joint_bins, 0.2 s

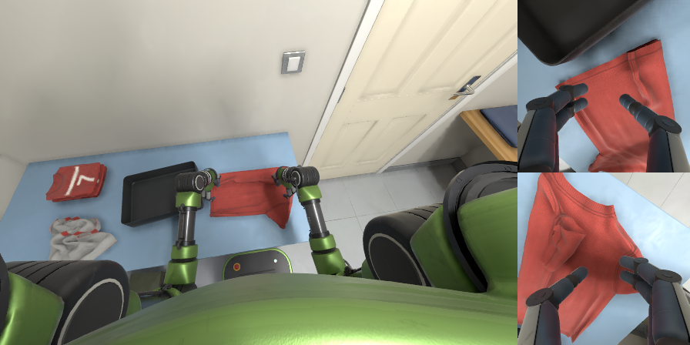R joints -4 -16 119 -160 68 -31, 416 -162 907, 0 1 -100, -83 -55 -1, 45, tips 0 -31 145, 12 30 146, -12 30 147. L joints -7 -10 114 16 -67 156, 450 144 903, 0 0 -100, 86 -51 0, 45, tips 0 31 145, 12 -30 147, -12 -30 146. Torso joints 716. Base. Head -8 62. Camera 97 -9 1703, 46 -7 -88, -14 -99 0

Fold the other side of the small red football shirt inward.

127 113 144 129 130 128 90 128 128 128 128 128 128 128 128 128 128 117 142 130 124 125 90 128 128 128 128 128 128 128 128 128 128 128 128 128 128 128
